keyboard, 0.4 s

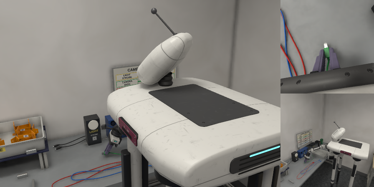R -227 804 1316, -50 86 -9, -19 0 98, 13. Base. Camera 838, -1 32 95, 100 3 0

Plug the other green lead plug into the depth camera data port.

> d17 f1 w3 e15 x13
